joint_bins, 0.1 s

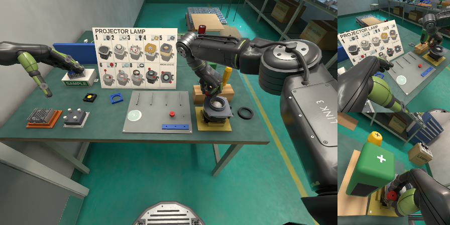R joints 96 8 -113 53 91 -109 151, 564 -177 118, 0 -1 -100, -35 -94 1, 17, tips 14 31 124, 24 62 125, 6 64 125, -10 43 56, -22 42 51. L joints 53 71 -26 100 111 -79 17, 440 293 287, -21 -54 -82, -93 36 1, 96, tips 15 12 123, 21 -106 124, 4 -106 125, -13 -107 122, -28 -104 102. Torso joints 399. Base. Head -1 51. Camera 100 1 554, 63 -1 -78, -2 -100 0

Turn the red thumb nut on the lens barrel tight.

128 128 128 128 128 128 128 48 127 125 128 128 131 128 128 130 128 128 128 128 128 128 128 128 128 128 128 128 128 128 255 128 128 128 128 128 128 128 128 128 128 128 128 128 128 128 128 128 128 128 128 128
